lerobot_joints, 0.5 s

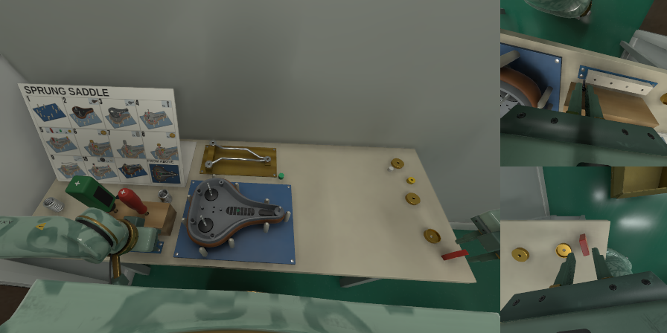R joints 85 93 -119 106 -118 61 -103, 282 -516 67, 0 0 -100, -97 -23 0, 32. L joints 51 70 -101 137 47 -79 107, 259 270 47, 23 -1 -97, 0 100 -1, 8. Torso joints 378. Base. Camera 123 5 615, 56 4 -83, 6 -100 0
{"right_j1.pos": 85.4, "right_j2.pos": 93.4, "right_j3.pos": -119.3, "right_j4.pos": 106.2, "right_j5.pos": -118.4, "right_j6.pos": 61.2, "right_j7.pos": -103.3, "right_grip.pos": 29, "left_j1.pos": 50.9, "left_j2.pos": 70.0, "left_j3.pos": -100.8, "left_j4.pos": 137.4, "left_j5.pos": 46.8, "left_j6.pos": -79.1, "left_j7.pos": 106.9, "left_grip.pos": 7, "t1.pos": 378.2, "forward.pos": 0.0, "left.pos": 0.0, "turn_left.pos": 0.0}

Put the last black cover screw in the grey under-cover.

{"right_j1.pos": 85.3, "right_j2.pos": 93.2, "right_j3.pos": -119.4, "right_j4.pos": 106.2, "right_j5.pos": -118.4, "right_j6.pos": 61.0, "right_j7.pos": -103.2, "right_grip.pos": 29, "left_j1.pos": 61.3, "left_j2.pos": 56.8, "left_j3.pos": -96.5, "left_j4.pos": 143.2, "left_j5.pos": 70.6, "left_j6.pos": -103.4, "left_j7.pos": 129.7, "left_grip.pos": 5, "t1.pos": 379.1, "forward.pos": 0.3, "left.pos": 0.2, "turn_left.pos": 0.0}
